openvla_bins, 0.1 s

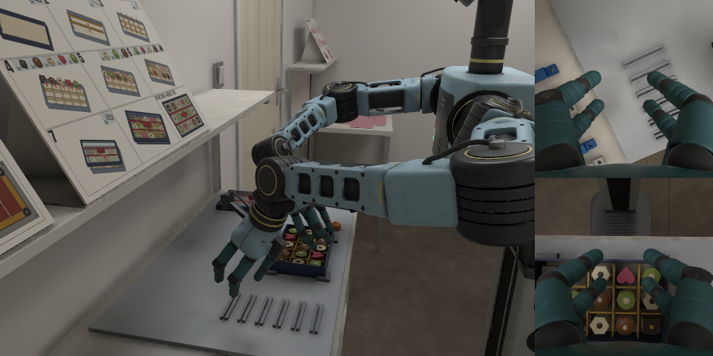R 122 130 1058, 51 84 17, -21 32 -92, 41, tips 19 -29 132, 19 28 132, -19 29 131, -19 -28 131. L -48 170 814, -33 77 54, 62 -25 74, 48, tips 19 32 131, 19 -32 131, -19 -32 131, -19 32 131. Base. Camera 1364, 1 -95 -32

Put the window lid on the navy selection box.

125 125 134 128 115 124 108 128 128 128 128 128 128 128 128 128 128 128 128 128 128 128 128 128 128 110 128 128 128 128 128 128 128 128 128 128 128 128 128 128 128
